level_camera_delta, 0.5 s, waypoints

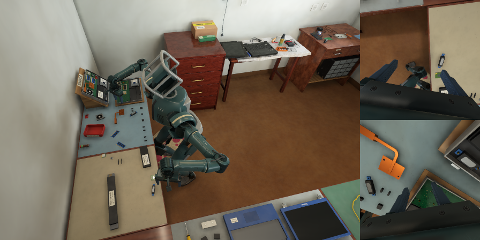R -518 1165 1259, 0 100 0, -84 0 55, 57. L -65 1086 486, 1 100 1, -99 1 11, 110. Base. Camera 1228, 0 75 66, 100 0 0

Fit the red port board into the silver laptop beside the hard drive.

R384499386500449500500 L500500500 B500500500
